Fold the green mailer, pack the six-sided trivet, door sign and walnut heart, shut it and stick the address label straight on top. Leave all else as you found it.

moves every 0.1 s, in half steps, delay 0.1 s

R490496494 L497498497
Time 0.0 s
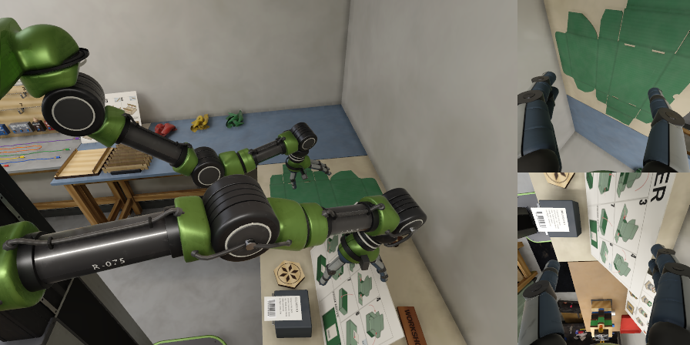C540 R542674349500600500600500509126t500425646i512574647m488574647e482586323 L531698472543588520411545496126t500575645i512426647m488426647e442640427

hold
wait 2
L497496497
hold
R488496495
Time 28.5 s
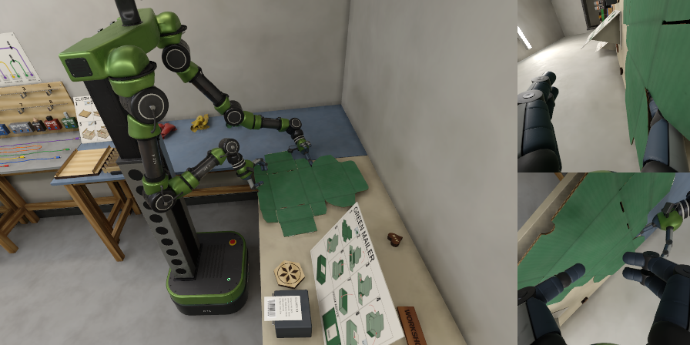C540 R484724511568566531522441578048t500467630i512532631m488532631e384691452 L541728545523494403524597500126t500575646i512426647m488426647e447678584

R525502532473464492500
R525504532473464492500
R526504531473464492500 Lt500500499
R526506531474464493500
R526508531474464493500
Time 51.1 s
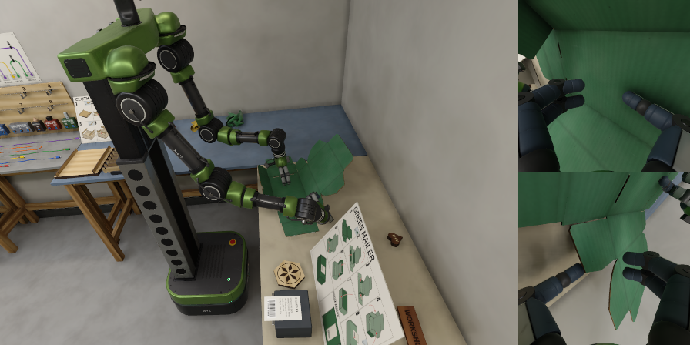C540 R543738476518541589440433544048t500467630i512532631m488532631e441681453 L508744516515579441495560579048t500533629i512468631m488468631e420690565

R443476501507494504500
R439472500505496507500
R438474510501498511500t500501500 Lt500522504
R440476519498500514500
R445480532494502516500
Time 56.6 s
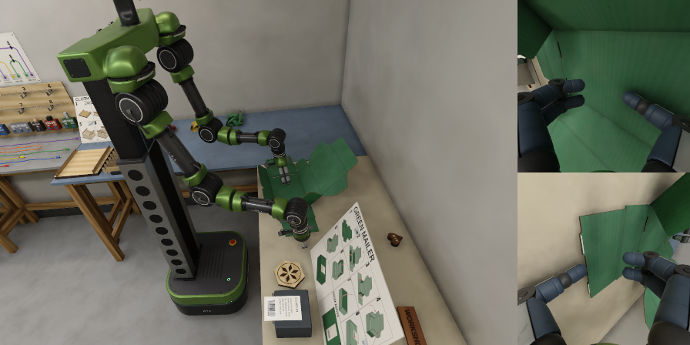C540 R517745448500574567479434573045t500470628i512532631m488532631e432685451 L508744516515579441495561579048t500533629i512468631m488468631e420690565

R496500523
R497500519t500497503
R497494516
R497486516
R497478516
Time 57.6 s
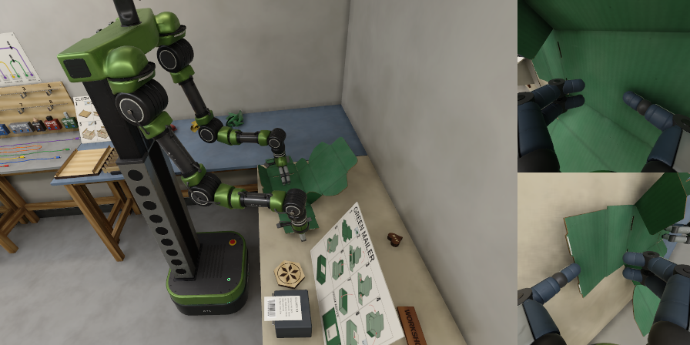C540 R516738452500575567479435573054t500461631i512532631m488532631e430686453 L508744516515579441495560580049t500534629i512468631m488468631e420690565

R496474529t500511498
Rt500510498 Lt500522504
R497498516t500508499
hold
Lt500521504
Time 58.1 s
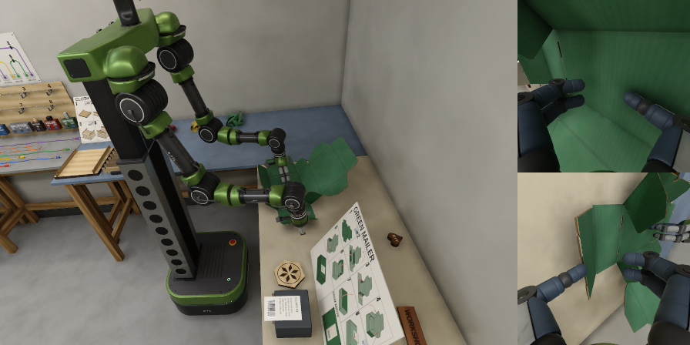C540 R516733454500575567479435573044t500471628i512532631m488532631e429686454 L508744516515579441495560580049t500534629i512468631m488468631e420690565

Rt500501501
R498502509t500499501
R497492519t500498502
R495482530t500497502
R493476539t500497502
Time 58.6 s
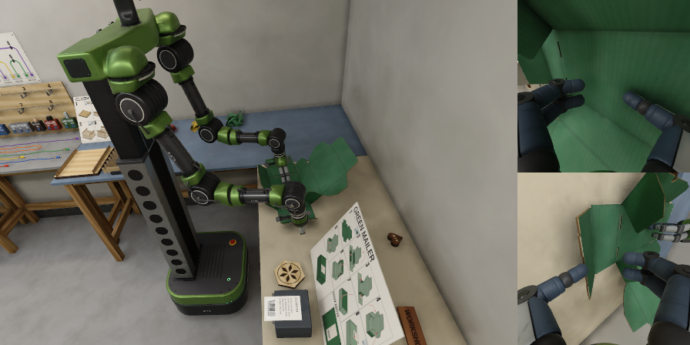C540 R516732455500574567479434573044t500471628i512532631m488532631e430686454 L508744516515579441495560580049t500534629i512468631m488468631e420690565

R493474542t500497502 Lt500520504
R496468526t500497502
R499466502t500497501
R503486473503500497500
R505516451502500494500
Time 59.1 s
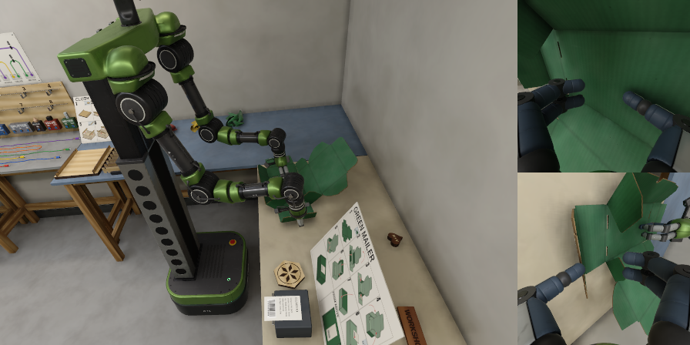C540 R515726459500574567479434573049t500466631i512532631m488532631e429687455 L508744516515579441495560580049t500534629i512468631m488468631e420690565

R508544443502500494500
R508560448
R506570466t500501499 Lt500519505
R505572488501500498500
R501556523510498501500
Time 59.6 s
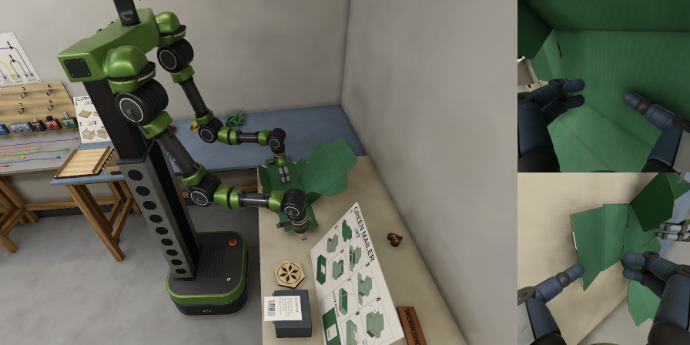C540 R517736449502573569477433571049t500466630i512532631m488532631e430686452 L508744516515579441495560580048t500533629i512468631m488468631e420690565

R499532550520496502500
R498496554531494501500
R500466545538492496500
R502446531541492496500
R503438527539492495500
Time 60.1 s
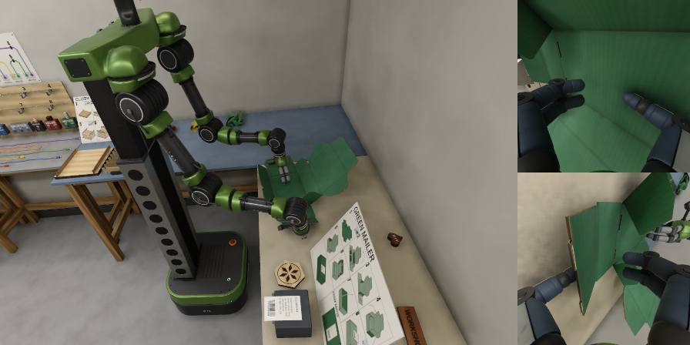C540 R517738458499559581475422557048t500466630i512532631m488532631e431685451 L508744516515579441495560580048t500533630i512468631m488468631e420690565

R501438530531494495500
R498440536521496497500
R494442543516496500500t500501500
R493446547511496502500
R492450552511496502500 Lt500520504
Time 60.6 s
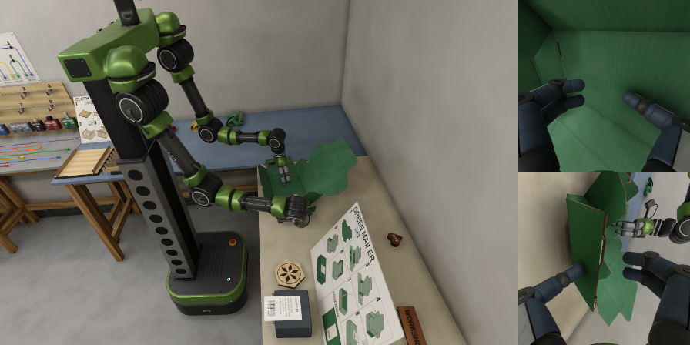C540 R516726464497543590472413541049t500466630i512532631m488532631e432685450 L508744516515579441495560580048t500533630i512468631m488468631e420690565

R491456556511496502500
R490462560514496502500
R490468563514496502500t500501500
R490474566514496502500t500501500
R491480559513498503500
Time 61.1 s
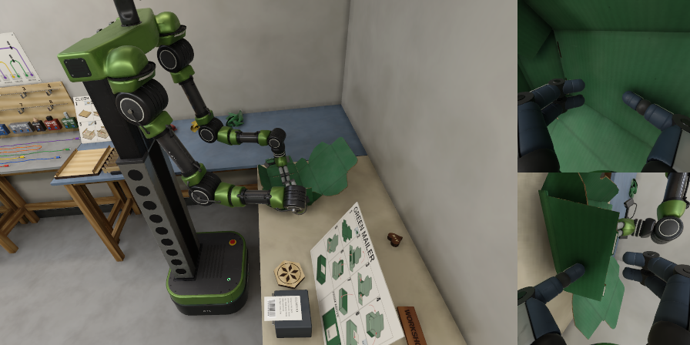C540 R514717476494535593472410532048t500467629i512532631m488532631e430686453 L508744516515579441495560580048t500533630i512468631m488468631e420690565

R498490511504500501500t500501500
R506504457493502499500t500501500
R513524418486504498500
R517538405481504497500
R516540403481504497500
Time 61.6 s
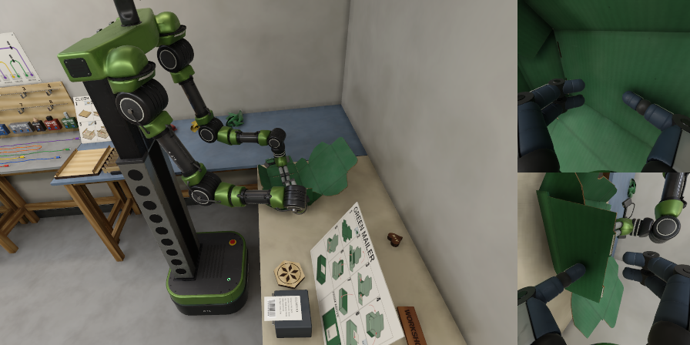C540 R515717472495537593472410534047t500467629i512532631m488532631e430686453 L508744516515579441495560580048t500533630i512468631m488468631e420690565

R515534398479506497500
R515520396479506497500
R515508398479506497500t500499500
R511502427 Lt500521504
hold
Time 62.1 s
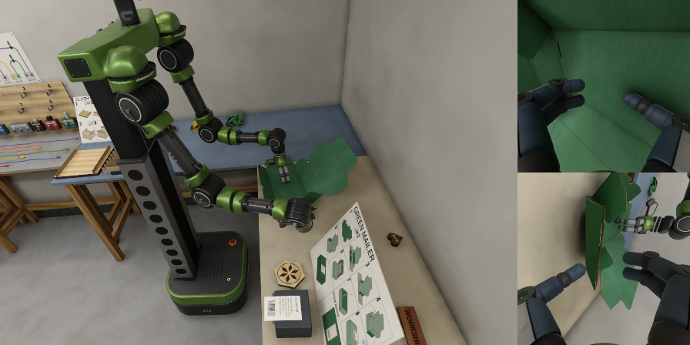C540 R519723451499549587472416547047t500467630i512532631m488532631e435683447 L508744516515579441495560580048t500533630i512468631m488468631e420690565

R502500489496500499500
hold
hold
hold
R503464530495500506500 L494484500
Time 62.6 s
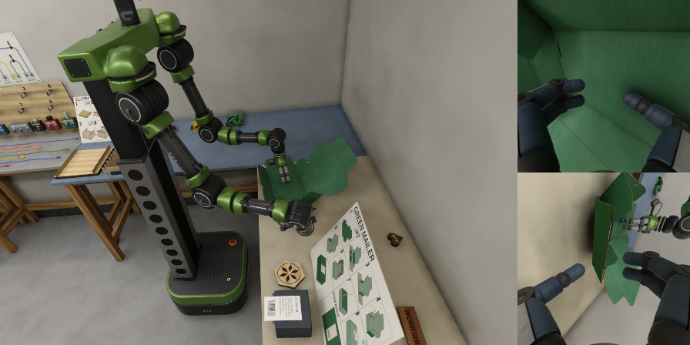C540 R519723448500551586471418549048t500467629i512532631m488532631e436682445 L508744516515579441495560580048t500533630i512468631m488468631e420690565

R504430559489500509500 L495448503
R506410590482500514500 L495420517493500496500
R500414609478500516500 L498406536489500491500t500506500
R494436625474502514500 L500416561486502482500t500491496
R490462632473502513500 L502434582483502477500t500487495
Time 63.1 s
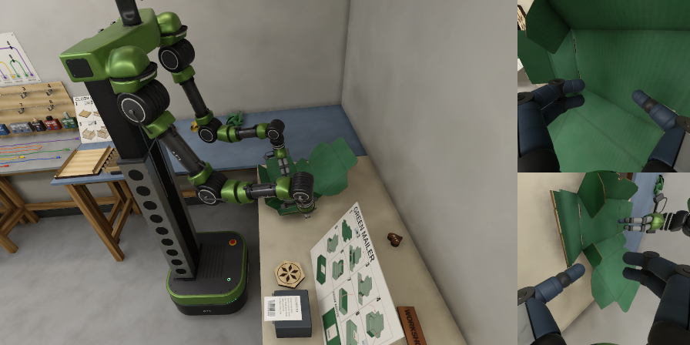C540 R520710462495560580478421558048t500467629i512532631m488532631e437683450 L508732519517577438496563578061t500547634i512468631m488468631e418690567

R484498633471502509500 L508452597480504472500t500489496
R483528629471502506500 L510464604480504469500t500493498
R478558619470504503500 L514478608480504469500
R477576611472504499500 L518490607482504469500
R474592599474504496500 L524510603485502471500
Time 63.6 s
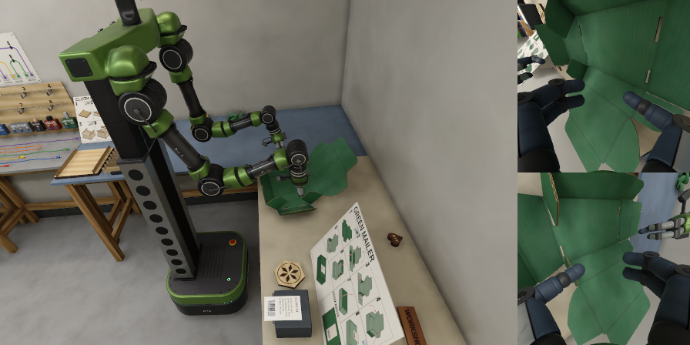C540 R517713488494575565483435574048t500467629i512532631m488532631e435685463 L511723539529563428512572568049t500534630i512468631m488468631e408692573

R475600590476502494500 L530528599490502472500
R473608580478502491500 L536544593493502475500
R475608568481502491500 L537548585496502478500
R480580547487502494500 L527536561
L512520532499500492500
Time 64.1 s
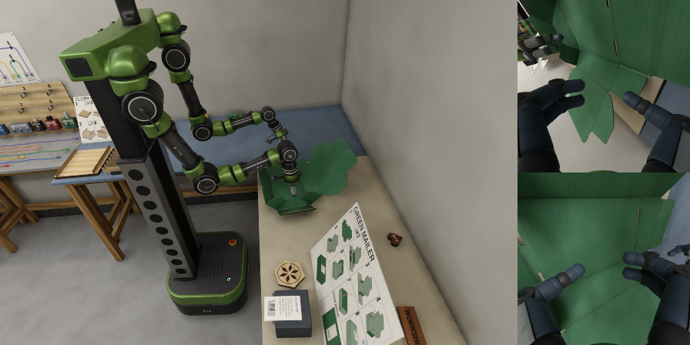C540 R512735506498585552482449584048t500467629i512532631m488532631e427688470 L518730559538551423527573562048t500533630i512468631m488468631e406692575

L502506510
hold
hold
hold
hold
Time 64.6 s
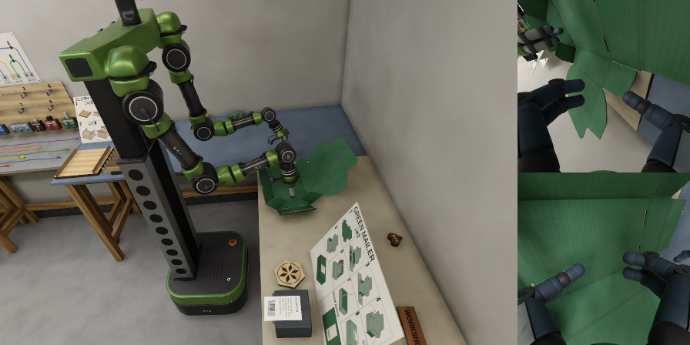C540 R511738507499586550482450585048t500467629i512532631m488532631e425688471 L519731562539550423529573562048t500533630i512468631m488468631e407692575

hold
R497498497 L500500497
hold
hold
L498498499
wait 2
R499514502
R499530502 L503500500500500497500
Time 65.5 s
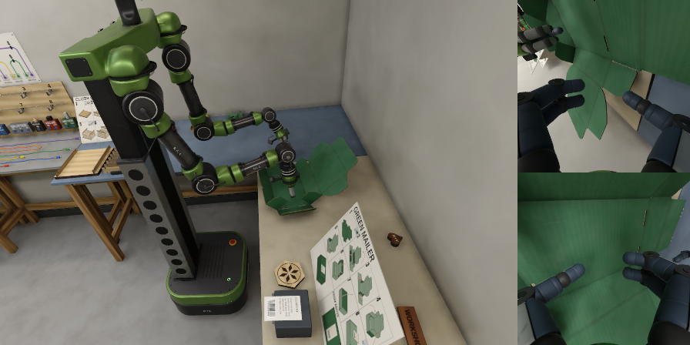C540 R511738507499586550482450585048t500467629i512532631m488532631e425688471 L519731561539550423529573562048t500533630i512468631m488468631e407692575

R499538502 L530512505499502489500
R497538500 L557524508499504477500
R497538500 L575532497497504473500
R498536499 L574536480495504472500
R498524499501502498500 L544534453494504479500
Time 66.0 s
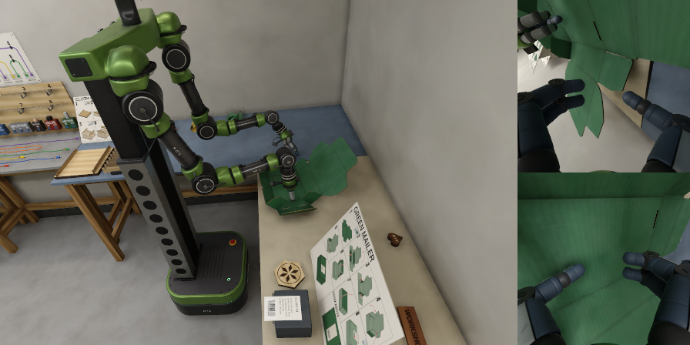C540 R511745507499586550482450585048t500467629i512532630m488532631e425688471 L527734562542546422537570561048t500533630i512468631m488468631e412691576

L509528438495504488500
Rt500495503 L477508448494504495500
Rt500493504 L457486470494504498500
Rt500491505 L447474485494504500500
R496510505t500490505 L442470487496504505500
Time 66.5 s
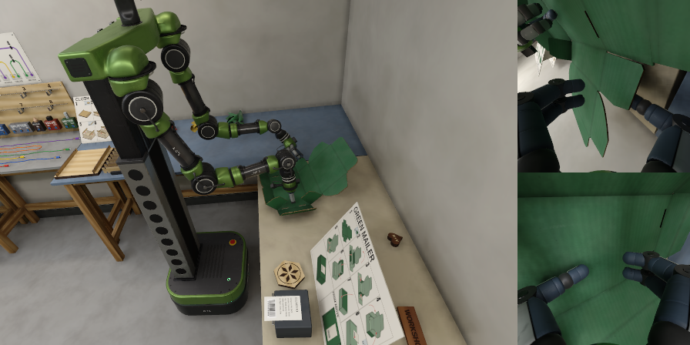C540 R511747507500587550482451585042t500472626i512532630m488532631e425688471 L529738553543539419546569557048t500533630i512468631m488468631e412691576

Rt500489506 L442472478496502510500
Rt500488506 L444476470498500514500
Rt500487506 L455480458500498518500
Rt500486506 L464482447503496521500
Rt500486506 L480486437506496524500t500499499
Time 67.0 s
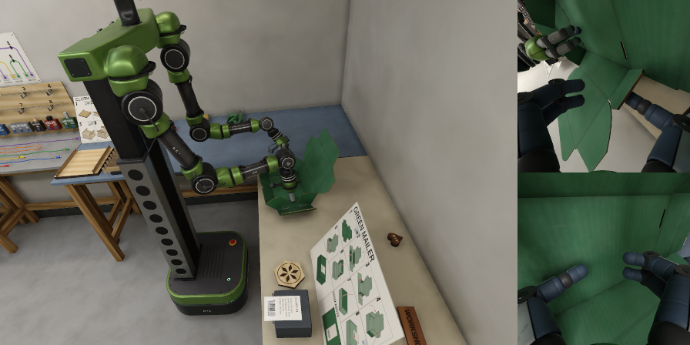C540 R511746507500587550483451585044t500471627i512532631m488532631e425688471 L518733548540540418541573555049t500534630i512468631m488468631e403692574

Rt500485506 L494492434507494525500
Rt500484506 L508498433509494524500
Rt500484506 L518502434510494522500t500499500
Rt500483506 L530508439513494519500
Rt500483506 L536516444517492517500
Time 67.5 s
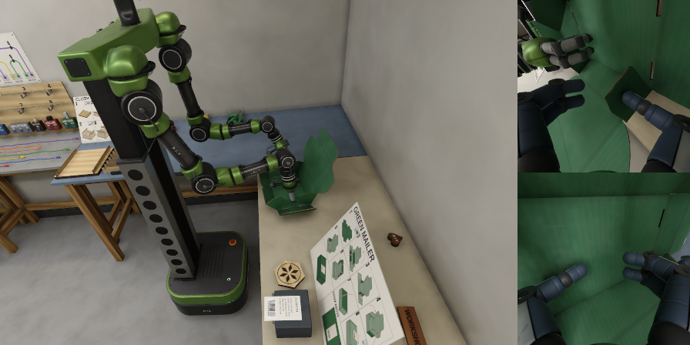C540 R511746507500587550483451586045t500470628i512532631m488532631e425688471 L517731535536550422526575560048t500533629i512468631m488468631e406692573

Rt500482506 L541524451519492514500
Rt500482506 L545530457523490513500
Rt500481506 L547534464525490508500
L544532472522492506500
Rt500480505 L516506490507498501500
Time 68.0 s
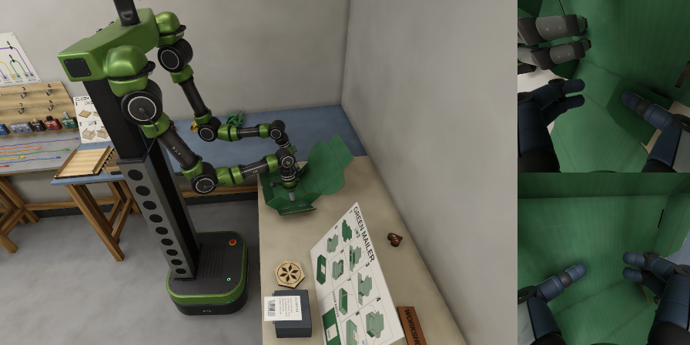C540 R511746507501587549483451586046t500469629i512532631m488532631e425688471 L525737525535564432514568572047t500532629i512468631m488468631e419690569

L486476509491504498500t500501501
Rt500479505 L462458531477508493500
L455456548472510489500
Rt500479505 L457466564474512485500
Rt500479505 L465478573477510480500
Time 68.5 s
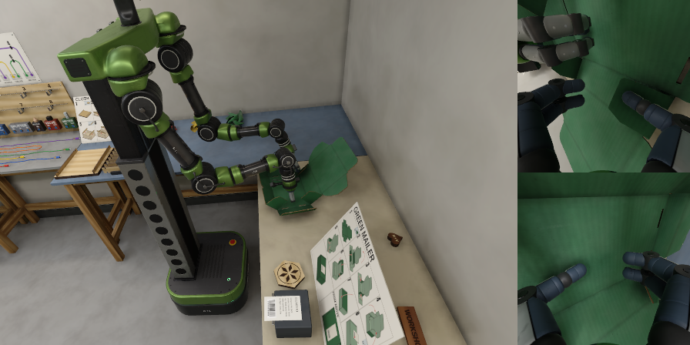C540 R511746507501587549483451586046t500469629i512532631m488532631e425688471 L523733527535560428517571568048t500533630i512468631m488468631e416691570

Rt500479505 L475492580481510476500
L485504577487508473500
Rt500478505 L495506557492506479500
hold
hold
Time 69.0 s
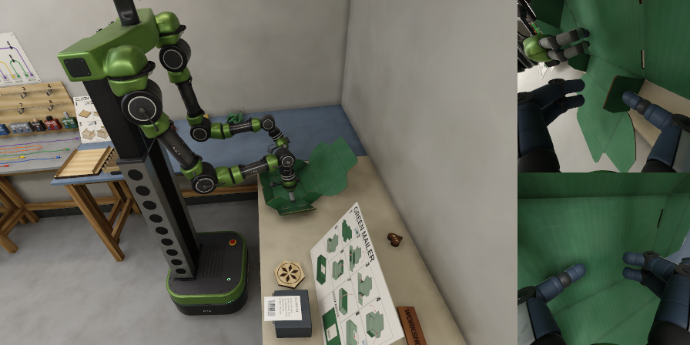C540 R511746507501587549483451586047t500468629i512532631m488532631e425688471 L518731542538545419533575557048t500533630i512468631m488468631e405692574

Rt500478504
hold
hold
hold
Rt500478504
L503502497
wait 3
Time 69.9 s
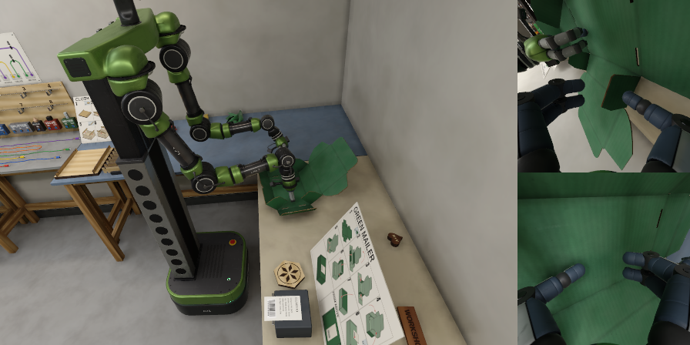C540 R511746508501587549483452586048t500467629i512532631m488532631e425688471 L518731544538543418535575556048t500533630i512468631m488468631e405692574

L459500498502498510500
L416498498503498518500
L382496498504498525500
L372494497505498528500
L371494496506498529500
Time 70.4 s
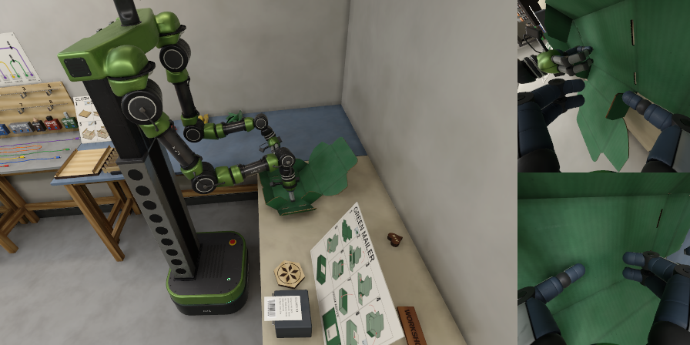C540 R511746508501587549483452586048t500467629i512532631m488532631e425688471 L504731544535548420527577558048t500533630i512468631m488468631e396692573

L369496494506498532500
L368496496506498532500
L372500497506496532500
L388520494509496532500
L414544491510498531500
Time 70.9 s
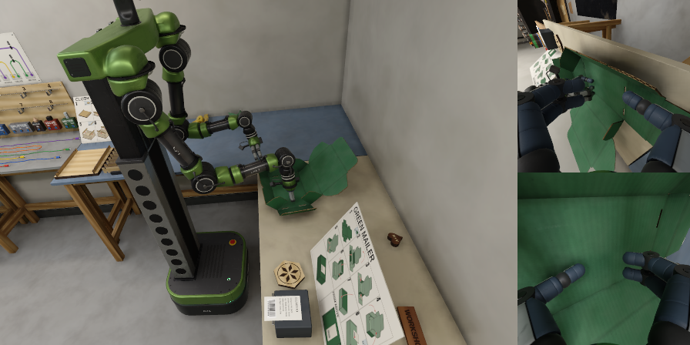C540 R511745508501587549483451586048t500467629i512532631m488532631e425688471 L477730543525559423508578562048t500533630i512468631m488468631e377690573

L473556495500500524500
L528552501488502516500
L563524510486502509500
L569496513
Rt500479504 L567478511497500503500
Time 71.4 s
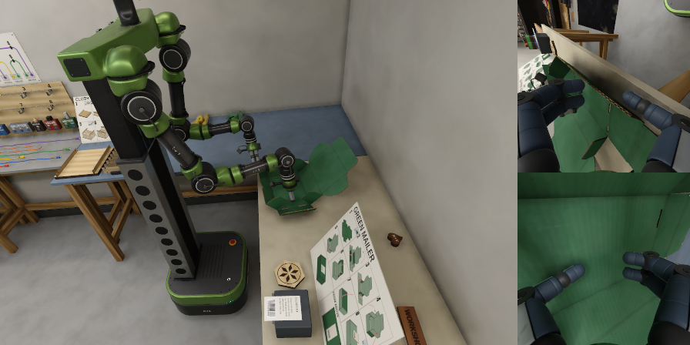C540 R511745508501587549483451586048t500467629i512532631m488532631e425688471 L475739543517559421497580560048t500533630i512468631m488468631e379690573

Rt500479505 L566472507
L568476498503500503500t500500499
L569482491503500503500
L568488477503500503500
Rt500480505 L560492465
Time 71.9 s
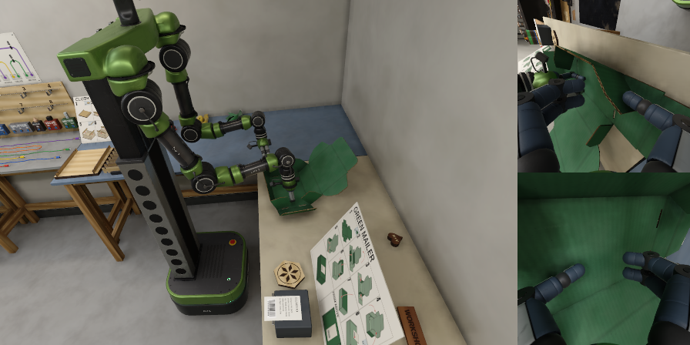C540 R511745508501587549483452586048t500467629i512532631m488532631e425688471 L489734544516560421496580560048t500533629i512468631m488468631e393692573

L549494450
L536494441
L521496433504500498500
L508500430508500497500
L494506431512498495500t500500501
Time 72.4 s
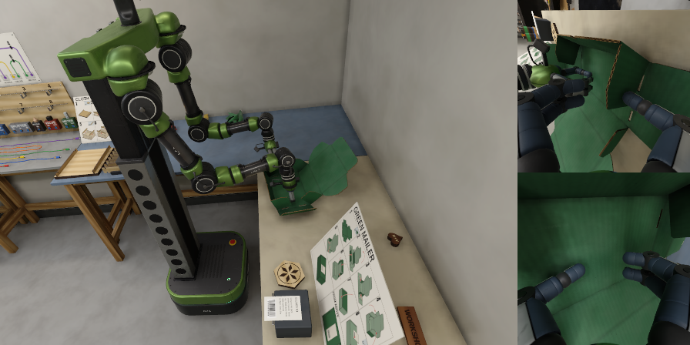C540 R511746508501587549483452586048t500467629i512532631m488532631e425688471 L497733533516561422496579561048t500533629i512468631m488468631e403692573

L484512433517498493500
L473520437521498492500
L466526441526498491500t500499500
L463534449529496491500
L465532458527496494500
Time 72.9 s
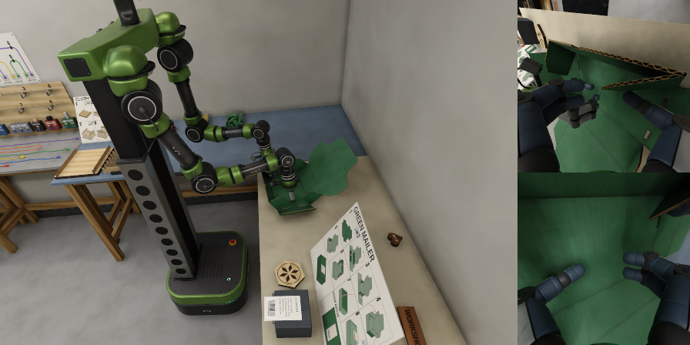C540 R511746508501587549483452586048t500467629i512532631m488532631e425688471 L493736520520571432498569572048t500533630i512468631m488468631e401692573

L486506485508498497500
L512478513487502502500
L531462541473504506500
L535458557468504509500
L526468571471504512500
